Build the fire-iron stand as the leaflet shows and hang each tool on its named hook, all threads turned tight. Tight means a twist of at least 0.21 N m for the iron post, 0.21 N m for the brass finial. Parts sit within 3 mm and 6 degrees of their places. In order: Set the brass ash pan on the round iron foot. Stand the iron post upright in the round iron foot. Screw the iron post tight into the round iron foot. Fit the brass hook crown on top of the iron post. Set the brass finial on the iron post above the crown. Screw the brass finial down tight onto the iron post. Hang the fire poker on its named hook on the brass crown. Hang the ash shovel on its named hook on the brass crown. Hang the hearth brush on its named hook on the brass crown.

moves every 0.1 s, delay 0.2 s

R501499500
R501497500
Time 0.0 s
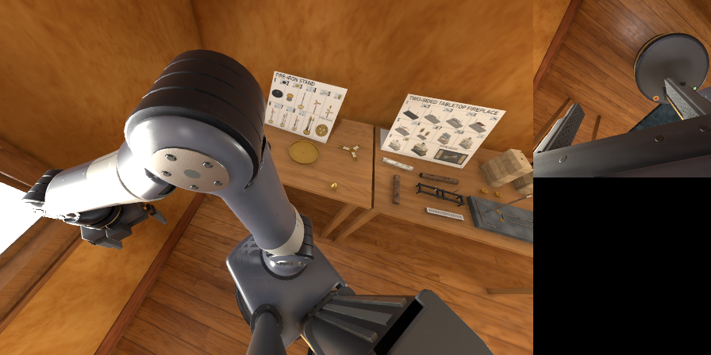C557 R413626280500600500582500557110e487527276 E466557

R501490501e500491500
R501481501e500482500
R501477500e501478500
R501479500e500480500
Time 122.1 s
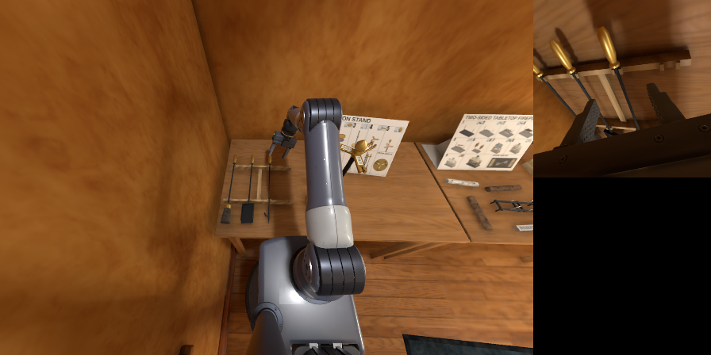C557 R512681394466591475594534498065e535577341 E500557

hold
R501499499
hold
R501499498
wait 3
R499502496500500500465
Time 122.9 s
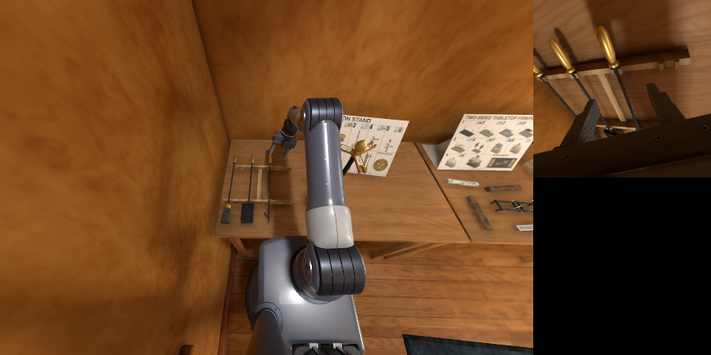C557 R512681394466591475594534498065e535577341 E500557

R496507491
R493513484
R490519479
R489521477500499501500
R489522478
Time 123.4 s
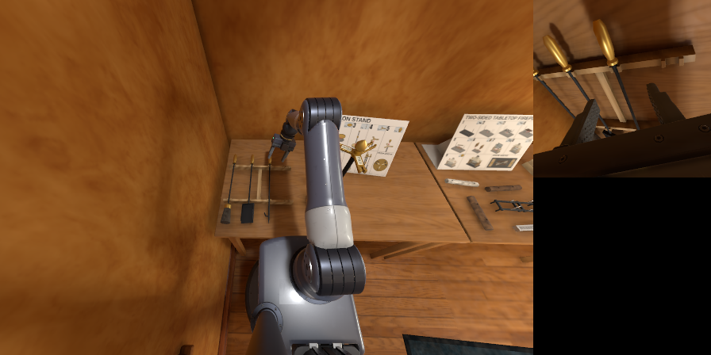C557 R510685389466591475594534498065e533576340 E500557

R490521481
R492520486
R493518491
R494516494
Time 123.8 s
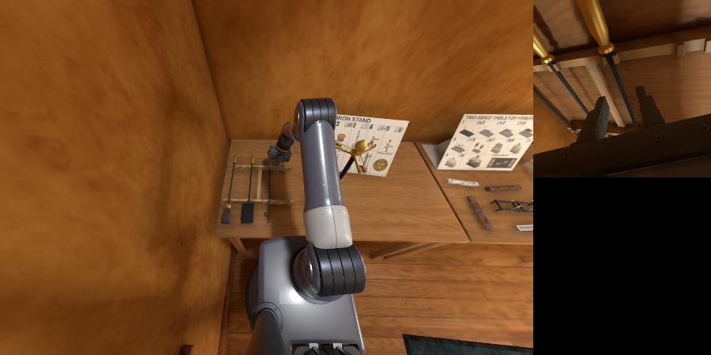C557 R505695381466591475594535499030e530579341 E500557

R496511496
R498507497
hold
R500500499
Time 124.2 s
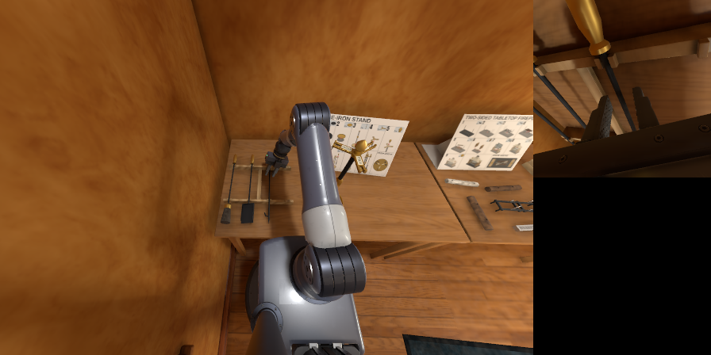C557 R503702378466591474594535499030e529582342 E500557

hold
hold
R501499499500500500470
hold
hold
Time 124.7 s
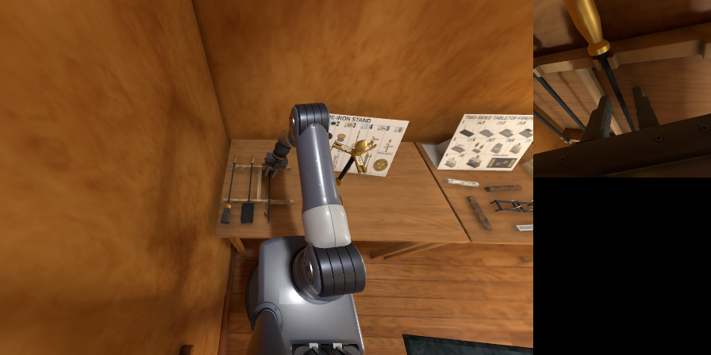C557 R502702378466591474594535499029e529582342 E500557

hold
hold
hold
hold
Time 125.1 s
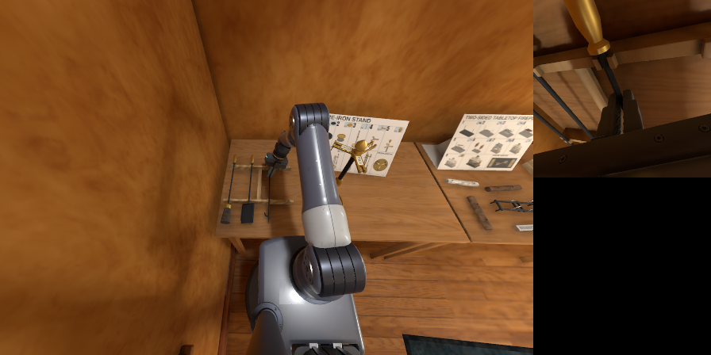C557 R503702378466591474594535499006e529582342 E500557

hold
R500495500
R500490500
R501481500
R502472501501499500500
R506464506504495502500
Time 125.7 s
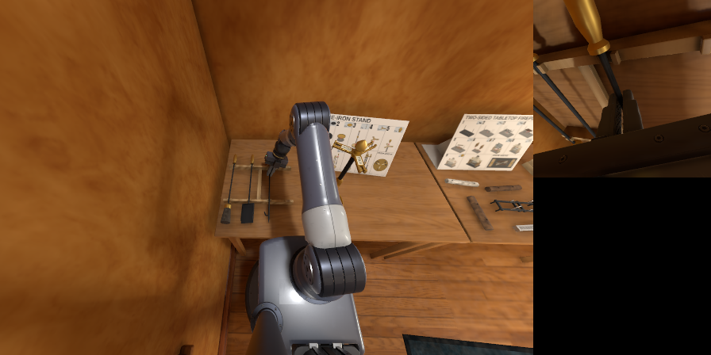C557 R503698378466591475594535499006e529579341 E500557

R511457512508491504500
R518452519513487505500
R523451523516484506500
R529451524518484506500
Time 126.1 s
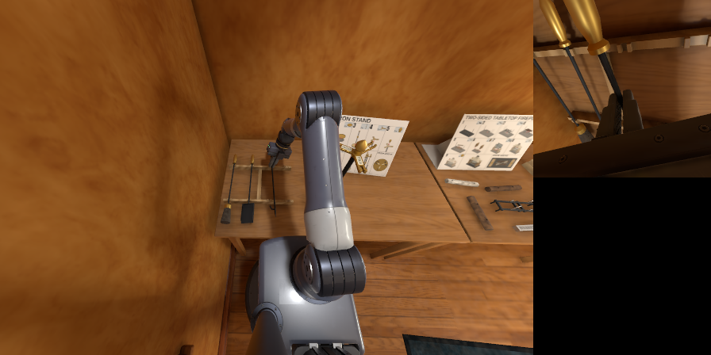C557 R507680384465592482591538516006e533567335 E500557

R533451522518486506500
R537451520518487505500
R541454517518489504500
R544456514517492503500
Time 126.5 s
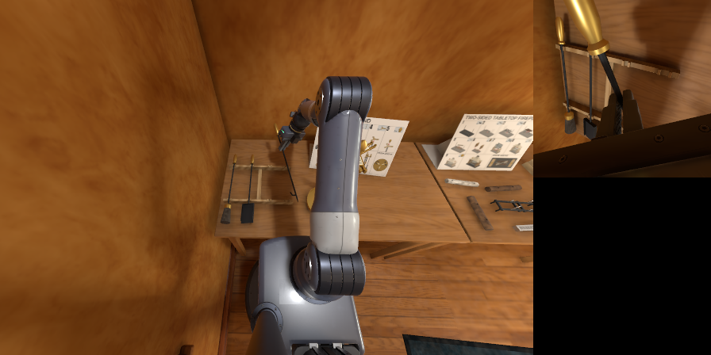C557 R521659394459591498581537546006e542555327 E500557

R547459510516494503500
R550461507515496503500
R554464503515499503500
R555467498514501503500
